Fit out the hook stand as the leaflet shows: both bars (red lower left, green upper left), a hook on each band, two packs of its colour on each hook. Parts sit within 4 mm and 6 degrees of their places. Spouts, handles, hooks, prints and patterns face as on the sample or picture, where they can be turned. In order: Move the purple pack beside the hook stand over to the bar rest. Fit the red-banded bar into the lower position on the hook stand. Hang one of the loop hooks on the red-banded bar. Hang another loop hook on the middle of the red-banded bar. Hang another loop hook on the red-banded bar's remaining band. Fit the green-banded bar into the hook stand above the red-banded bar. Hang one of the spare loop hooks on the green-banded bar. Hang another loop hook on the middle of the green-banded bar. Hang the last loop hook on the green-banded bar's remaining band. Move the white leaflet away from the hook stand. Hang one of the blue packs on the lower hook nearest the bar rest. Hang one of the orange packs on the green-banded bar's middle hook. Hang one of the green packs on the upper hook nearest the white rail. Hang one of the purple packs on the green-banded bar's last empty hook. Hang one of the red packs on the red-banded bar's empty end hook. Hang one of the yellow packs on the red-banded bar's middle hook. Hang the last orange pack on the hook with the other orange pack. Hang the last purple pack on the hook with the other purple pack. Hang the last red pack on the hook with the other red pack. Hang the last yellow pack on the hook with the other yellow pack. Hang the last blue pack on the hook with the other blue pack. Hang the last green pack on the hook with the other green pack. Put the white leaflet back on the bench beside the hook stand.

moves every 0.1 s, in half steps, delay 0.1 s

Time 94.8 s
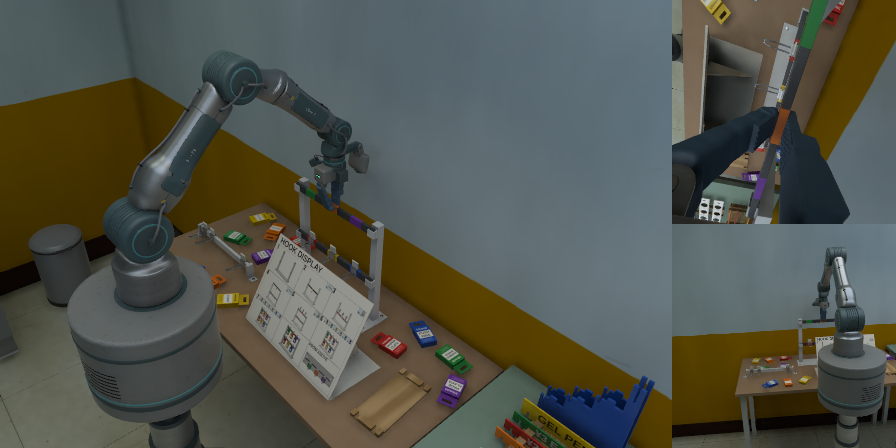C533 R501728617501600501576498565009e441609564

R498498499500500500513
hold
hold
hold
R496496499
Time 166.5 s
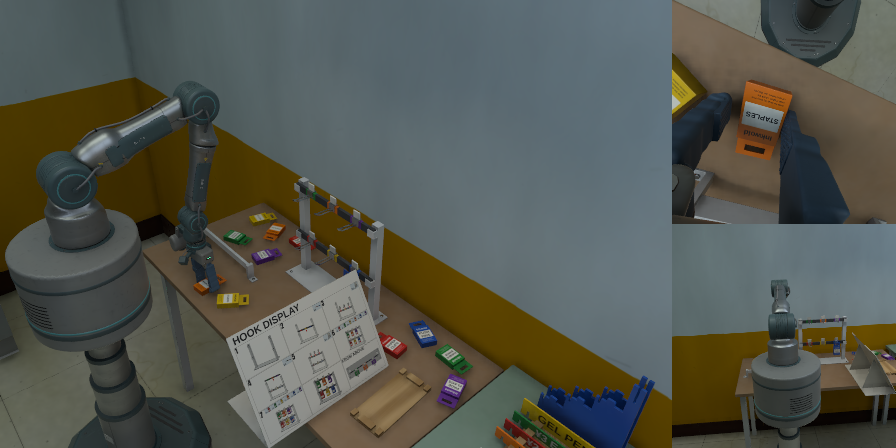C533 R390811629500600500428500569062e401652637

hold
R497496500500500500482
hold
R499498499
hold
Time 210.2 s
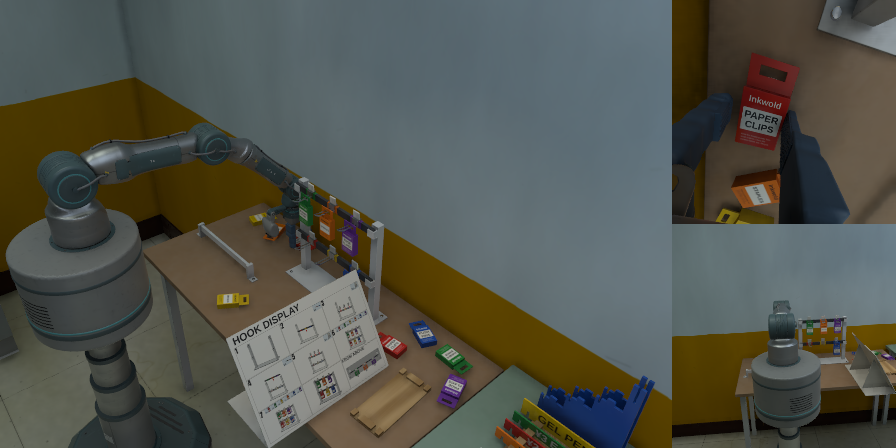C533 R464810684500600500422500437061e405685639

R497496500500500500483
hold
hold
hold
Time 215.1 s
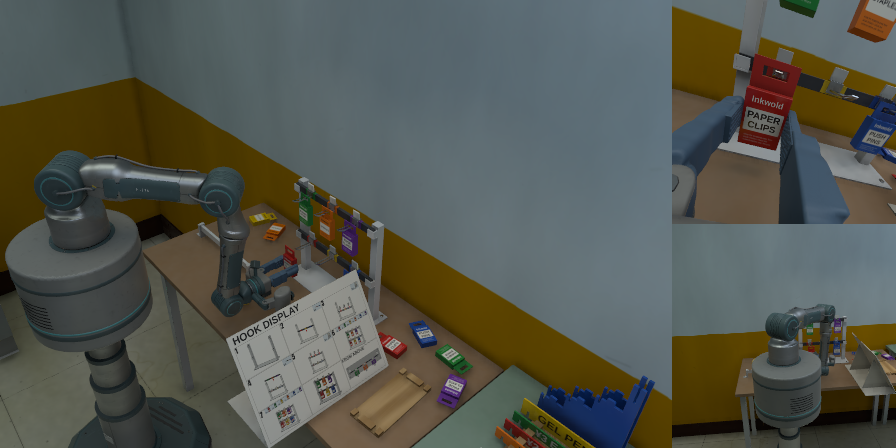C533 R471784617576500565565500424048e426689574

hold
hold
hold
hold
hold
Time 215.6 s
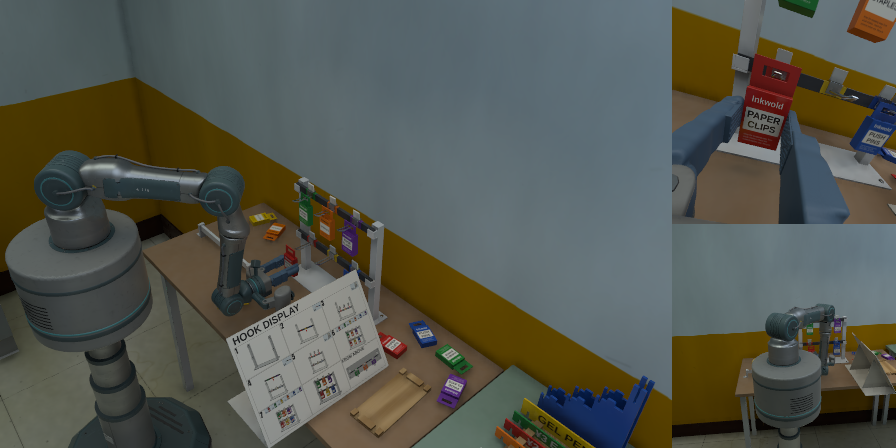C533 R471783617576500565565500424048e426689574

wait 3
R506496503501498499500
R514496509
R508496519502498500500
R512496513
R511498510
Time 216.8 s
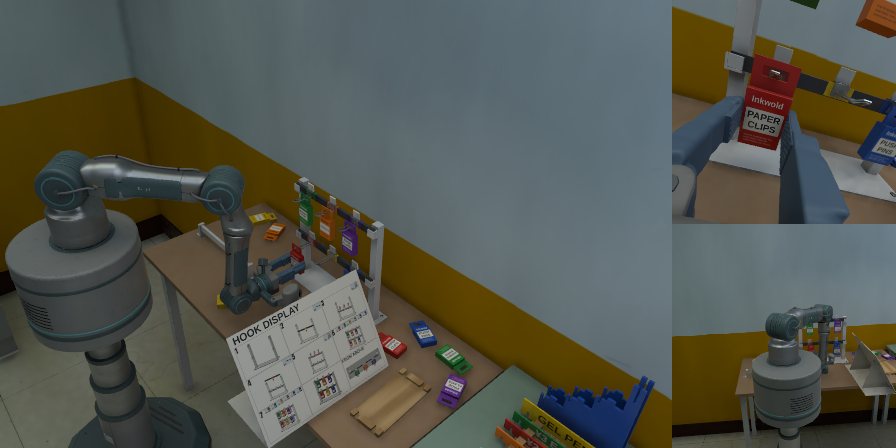C533 R477784621575499566566500425048e426690578

R514500515
R517500517
R520500520
R522498521
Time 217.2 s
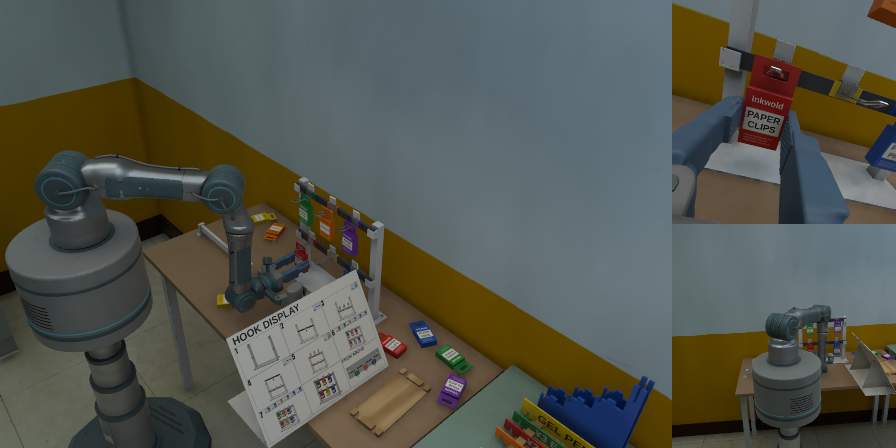C533 R480784625575499566566500425048e426691581

R518498519
R510500510
R500502503
hold
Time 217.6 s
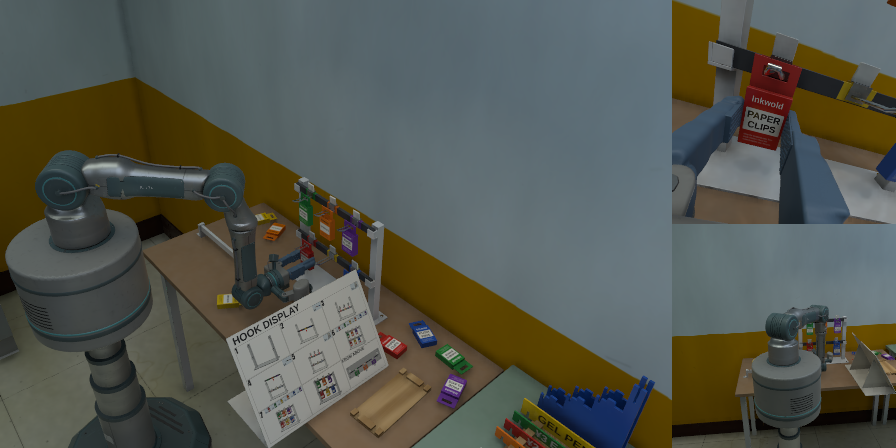C533 R484785628575499566566500425048e426692584

hold
R497498499500498500513
hold
hold
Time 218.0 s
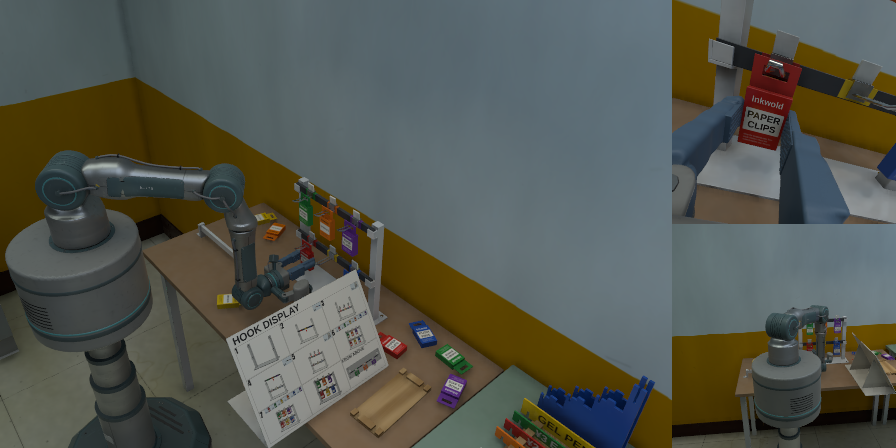C533 R484785628575499566566500425048e425692584

hold
hold
hold
R492496492
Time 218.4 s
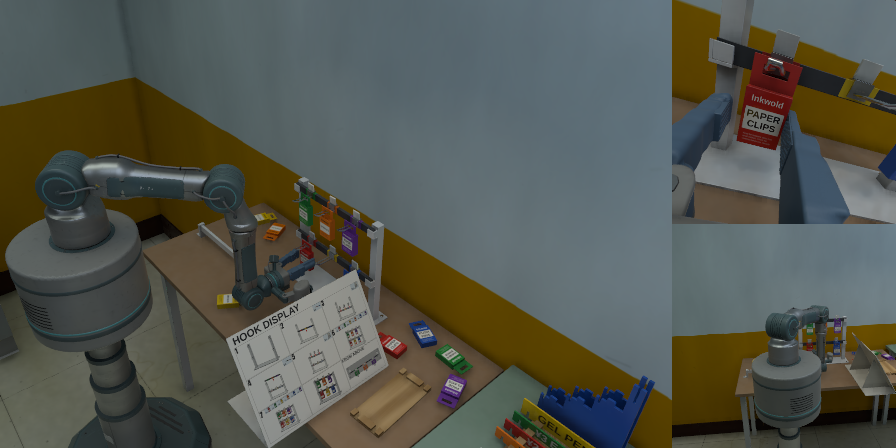C533 R484785628575499566566500425061e425692584

R485494481
R471490467499500496500
R461482457495498491500
R463458454487492478500
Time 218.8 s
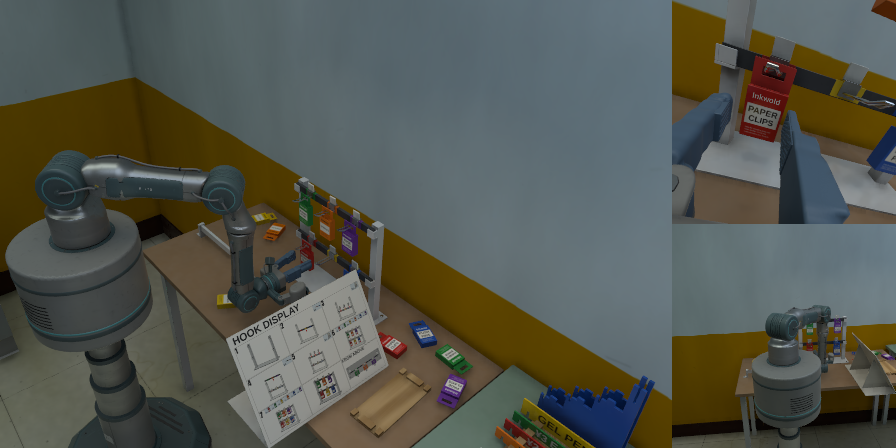C533 R480785624575498566566498425061e426691581

R470430460481486465500
R477408479473480451500
R476400501467474443500
R468412530464466440500
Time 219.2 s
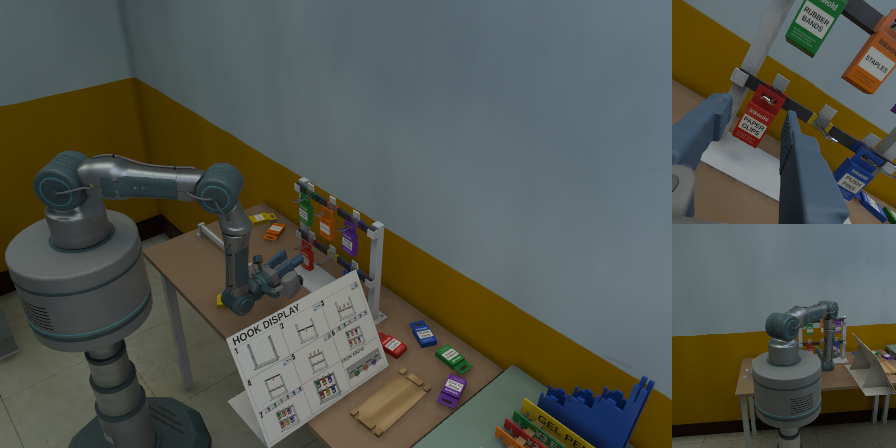C533 R475770617566491575569469435061e426684569

R459434556464462442500
R447466577462458447500
R438492591460454450500
R431512596458452450500
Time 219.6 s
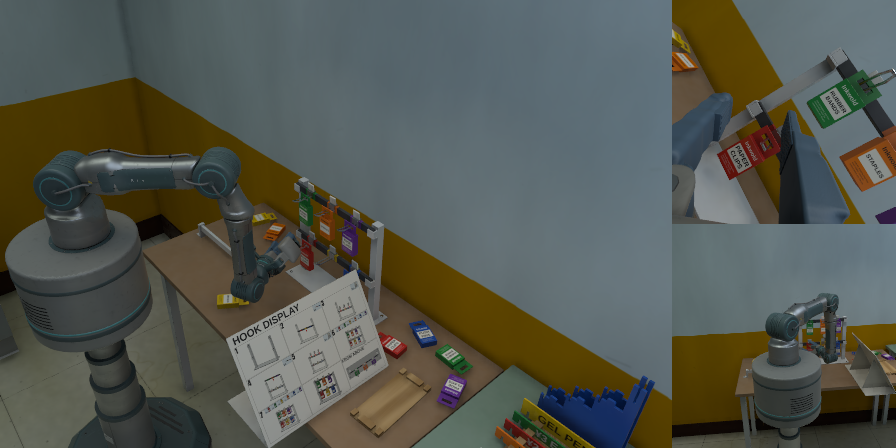C533 R466760630539492592562429467061e425672569

R431526597458450449500
R431534594461450449500
R432536591464450448500
R432536585468448446500
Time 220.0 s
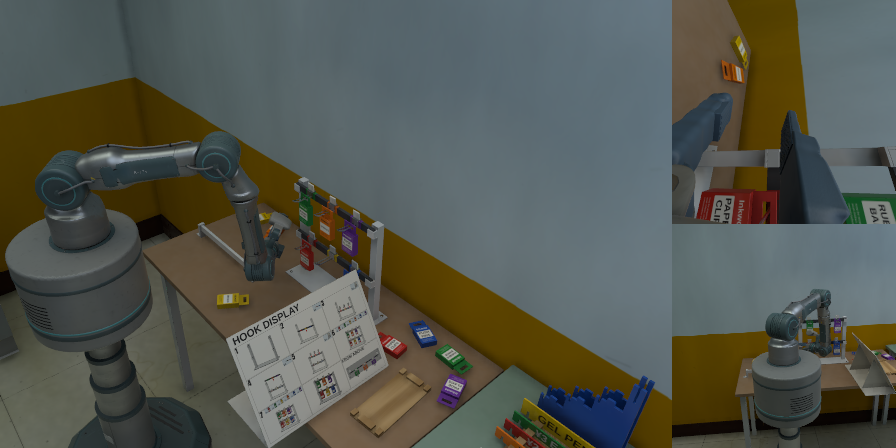C533 R452766649507512599535407509061e425667581

R432538580470448446500
R436538574474448446500
R440534571479446446500
R443532567482444444500
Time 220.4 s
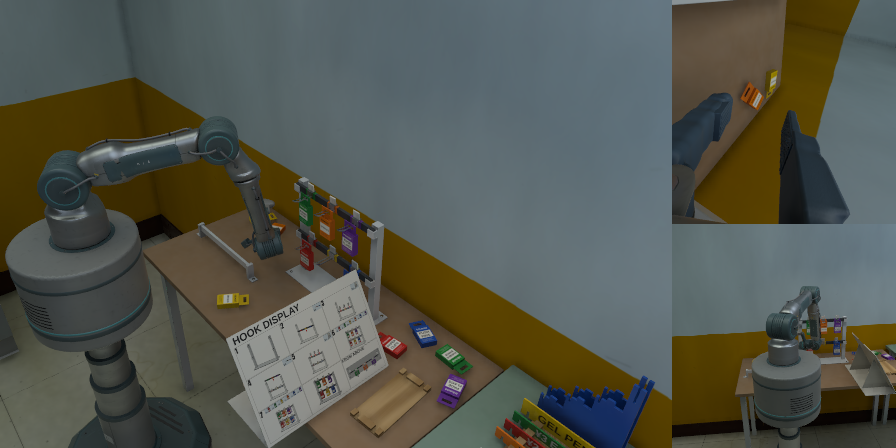C533 R439774666480535592489406533061e422663597

R448530564485444444500
R453528561490444446500
R459524557492442448500
R465522551496440448500
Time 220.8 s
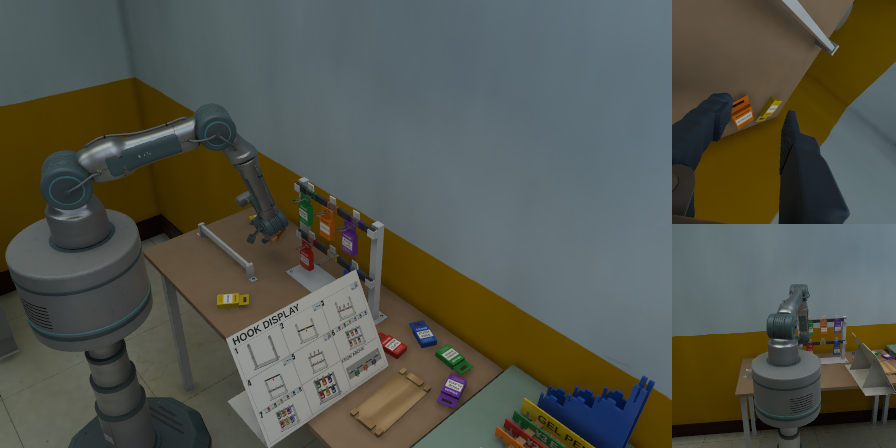C533 R429781680463554576441424526061e417660613

R471518547499438449500
R479514544501438453500
R485510543504438454500
R489510540505436456500
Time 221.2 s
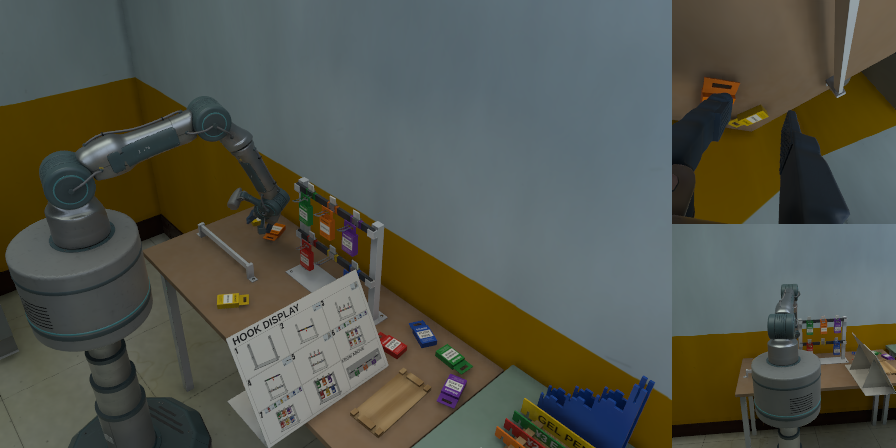C533 R424785690456569557413451492061e411659625

R493508538506434456500
R497506538507434456500
R498504536506434459500
R500502536505432460500
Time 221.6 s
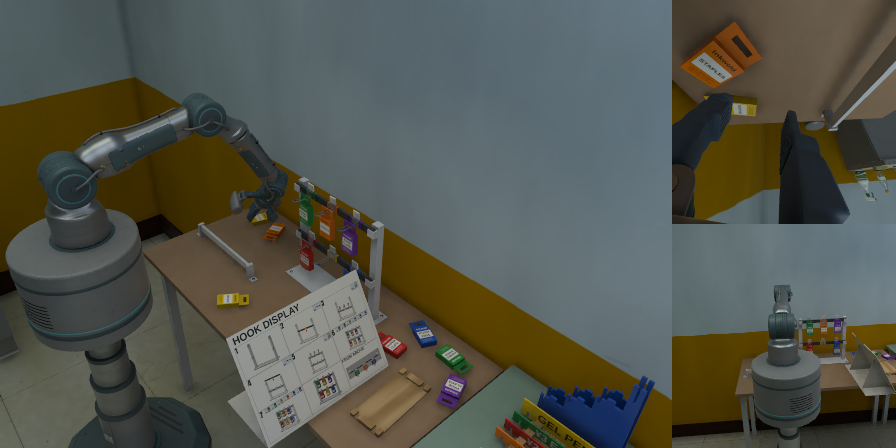C533 R423787698456581539417480448061e405660635

R504504539505432462500
R505504539504430462500
R505504538503430462500
R507504536502430463500
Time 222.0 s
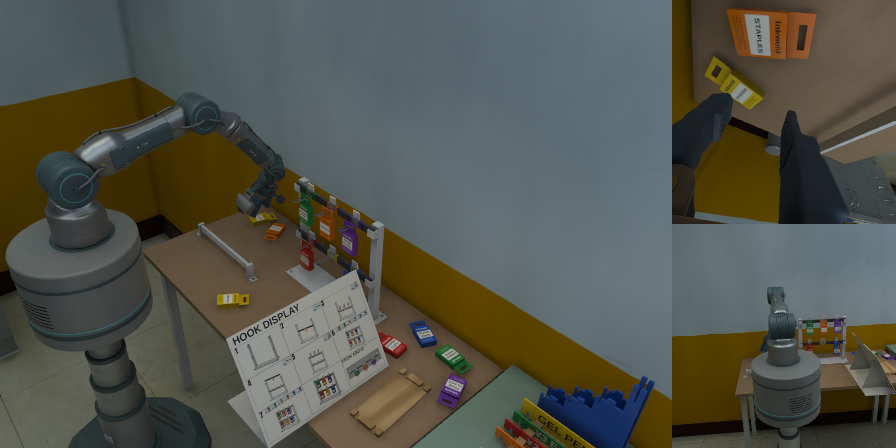C533 R424789706465591522451502413061e398663644

R509504538501430464500
R510506539499430465500
R511508541498430466500
R513516540495432468500
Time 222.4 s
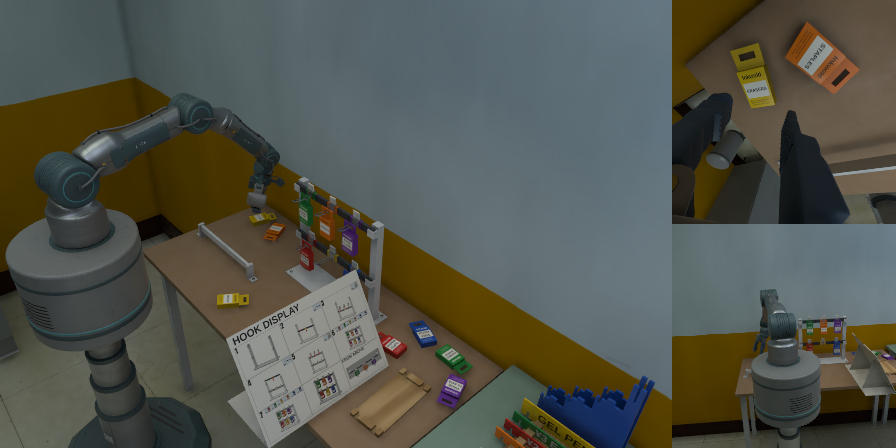C533 R426790715481598508501508400061e391666652

R515522537495436469500
R511528527497454477500
R507526517499472485500
R504516506499486493500
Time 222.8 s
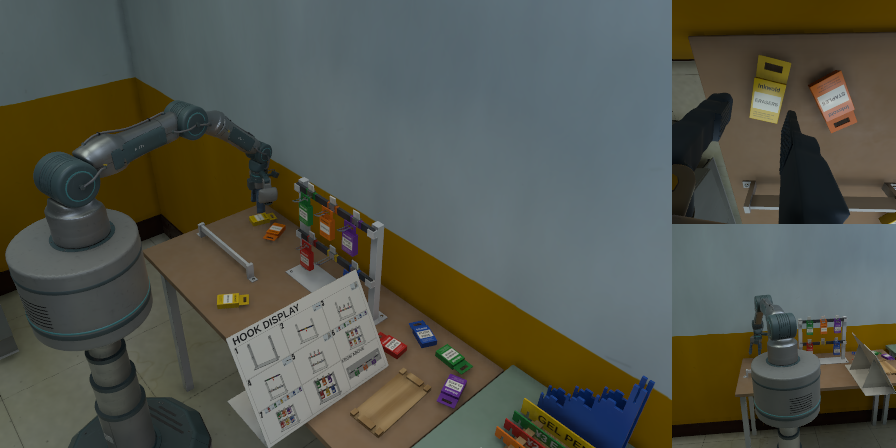C533 R429796722498600500541501409061e385675658

hold
hold
hold
hold
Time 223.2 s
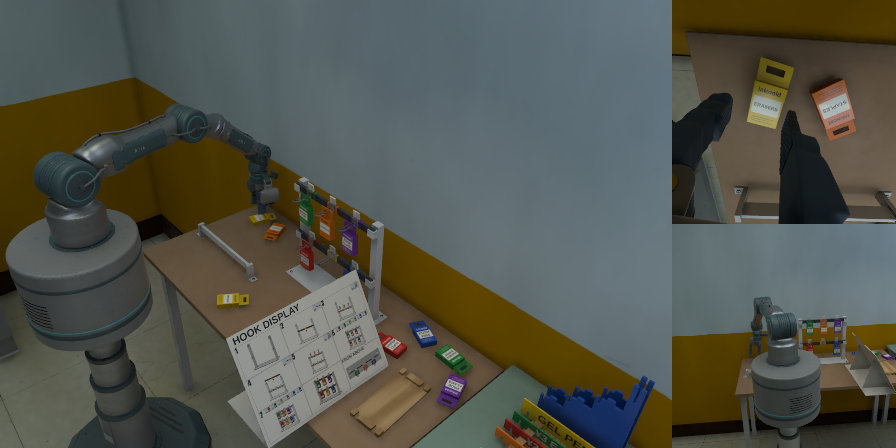C533 R430797722500600500545500411061e384678659

hold
R499498497
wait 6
R496516498501500498500
R496536498
R496548498501500498500
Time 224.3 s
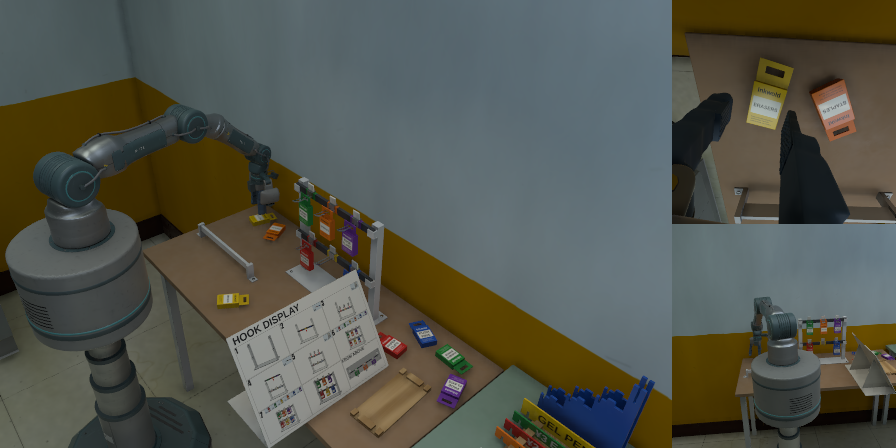C533 R430798722500600500545500411061e385678659

R498542499
R498536499
R496528500
R496516500
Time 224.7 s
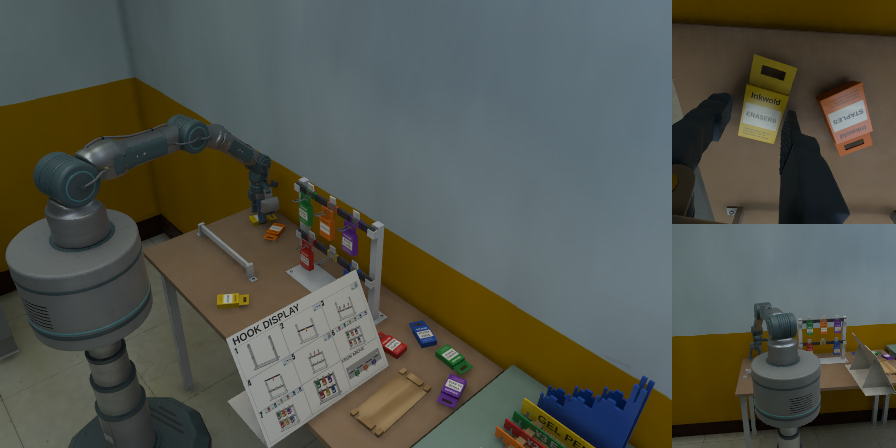C533 R430808723501600500545500411061e384688659

hold
R499496497
R499496497502500501483
hold
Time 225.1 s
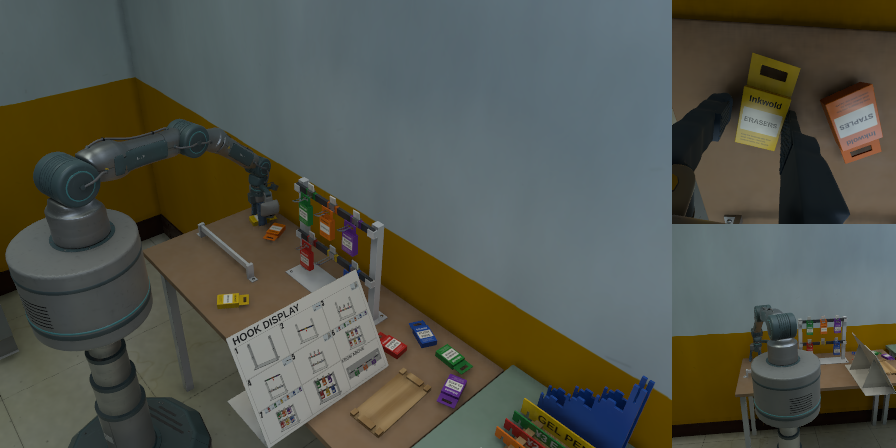C533 R430811723501600500545500411061e384690659

hold
hold
hold
hold
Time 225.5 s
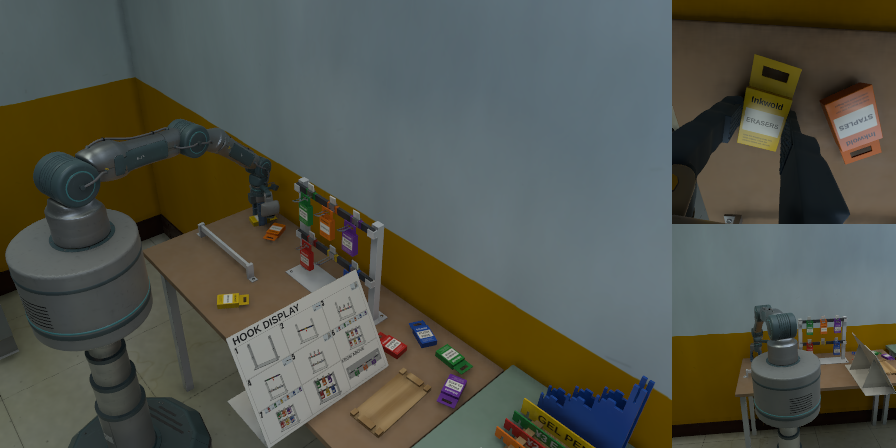C533 R430811723500600501545501411048e384690659

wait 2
R497480496499502497500
R496462496500504500500
R492448489502518505500
R489448477502534514500
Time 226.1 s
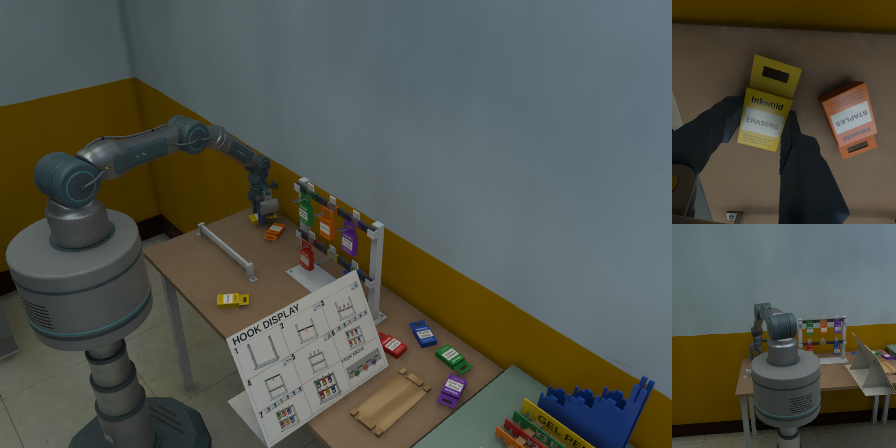C533 R430807723501600501544501410048e384686659

R489452465504550521500
R490460461506560525500
R492470457506564526500
R493476459503566529500
